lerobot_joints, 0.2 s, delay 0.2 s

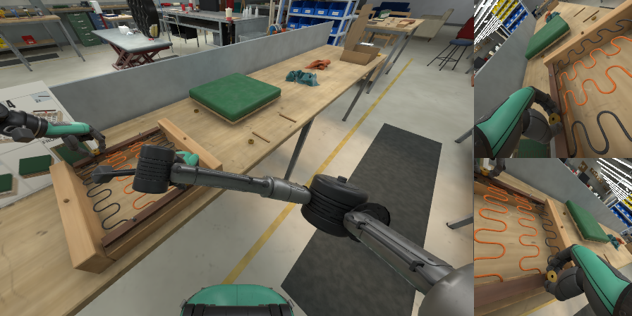R joints 65 -1 -75 102 18 -104 75, 418 155 84, 4 0 -100, 99 11 4, 16, tips 15 30 124, 24 60 125, 6 63 125, -10 43 56, -22 42 51. L joints 104 79 -106 74 123 -51 -50, 544 489 83, 2 -2 -100, -85 53 -3, 16, tips 17 -30 124, 24 -60 124, 7 -62 124, -10 -43 56, -22 -42 51. Torso joints 217. Base. Head 0 38. Camera 153 0 466, 68 0 -73, 0 -100 0
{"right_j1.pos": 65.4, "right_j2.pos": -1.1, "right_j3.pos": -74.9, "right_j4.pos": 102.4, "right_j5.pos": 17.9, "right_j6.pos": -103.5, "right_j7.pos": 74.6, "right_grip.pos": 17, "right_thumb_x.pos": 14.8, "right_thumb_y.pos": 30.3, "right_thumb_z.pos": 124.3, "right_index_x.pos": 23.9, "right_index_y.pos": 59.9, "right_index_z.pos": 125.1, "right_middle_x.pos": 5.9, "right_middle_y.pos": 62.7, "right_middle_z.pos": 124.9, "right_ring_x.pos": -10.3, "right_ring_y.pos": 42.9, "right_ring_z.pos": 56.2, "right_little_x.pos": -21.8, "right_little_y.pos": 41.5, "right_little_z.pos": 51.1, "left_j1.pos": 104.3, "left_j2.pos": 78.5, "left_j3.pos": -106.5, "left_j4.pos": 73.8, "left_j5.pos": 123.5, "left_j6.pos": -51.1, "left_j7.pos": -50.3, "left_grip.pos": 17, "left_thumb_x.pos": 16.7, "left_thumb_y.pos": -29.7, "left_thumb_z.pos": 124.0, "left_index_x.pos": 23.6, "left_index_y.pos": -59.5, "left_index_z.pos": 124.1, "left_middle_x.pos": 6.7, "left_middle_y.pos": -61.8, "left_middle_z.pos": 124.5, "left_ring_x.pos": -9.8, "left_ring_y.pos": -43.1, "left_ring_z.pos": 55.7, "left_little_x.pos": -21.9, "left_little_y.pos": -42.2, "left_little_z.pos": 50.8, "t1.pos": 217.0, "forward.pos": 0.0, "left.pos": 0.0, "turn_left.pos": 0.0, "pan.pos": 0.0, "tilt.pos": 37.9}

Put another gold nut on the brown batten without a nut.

{"right_j1.pos": 65.4, "right_j2.pos": 0.6, "right_j3.pos": -74.5, "right_j4.pos": 104.2, "right_j5.pos": 19.5, "right_j6.pos": -101.5, "right_j7.pos": 71.7, "right_grip.pos": 18, "right_thumb_x.pos": 14.8, "right_thumb_y.pos": 29.3, "right_thumb_z.pos": 124.3, "right_index_x.pos": 23.9, "right_index_y.pos": 60.9, "right_index_z.pos": 125.1, "right_middle_x.pos": 6.0, "right_middle_y.pos": 63.8, "right_middle_z.pos": 124.9, "right_ring_x.pos": -10.5, "right_ring_y.pos": 42.8, "right_ring_z.pos": 56.1, "right_little_x.pos": -21.2, "right_little_y.pos": 41.1, "right_little_z.pos": 51.3, "left_j1.pos": 105.2, "left_j2.pos": 79.7, "left_j3.pos": -107.0, "left_j4.pos": 76.4, "left_j5.pos": 119.3, "left_j6.pos": -48.9, "left_j7.pos": -43.0, "left_grip.pos": 18, "left_thumb_x.pos": 16.6, "left_thumb_y.pos": -28.4, "left_thumb_z.pos": 124.1, "left_index_x.pos": 23.6, "left_index_y.pos": -60.5, "left_index_z.pos": 124.1, "left_middle_x.pos": 6.5, "left_middle_y.pos": -62.7, "left_middle_z.pos": 124.4, "left_ring_x.pos": -9.9, "left_ring_y.pos": -43.3, "left_ring_z.pos": 55.5, "left_little_x.pos": -21.5, "left_little_y.pos": -42.2, "left_little_z.pos": 50.9, "t1.pos": 216.7, "forward.pos": 0.0, "left.pos": 0.0, "turn_left.pos": 0.0, "pan.pos": 0.0, "tilt.pos": 37.9}
